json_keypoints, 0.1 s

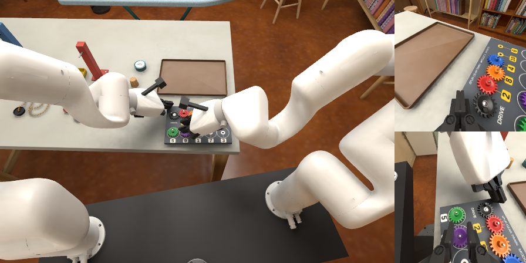R 333 -43 71, 25 68 -69, 94 -35 0, 22. L 451 17 45, 27 -72 -64, -94 -35 0, 0. Camera -38 -12 689, 48 -9 -87, -18 -98 0
{"right": {"points": [302.7, -125.0, 153.8, 313.6, -35.9, 71.5, 352.7, -50.5, 71.4]}, "left": {"points": [418.5, 102.6, 122.3, 441.7, 13.3, 45.0, 460.4, 20.3, 45.1]}}

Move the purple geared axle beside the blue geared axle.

{"right": {"points": [302.6, -125.0, 139.9, 313.5, -36.0, 57.5, 352.6, -50.6, 57.4]}, "left": {"points": [418.2, 102.4, 120.2, 441.0, 13.3, 42.5, 459.8, 20.3, 42.5]}}
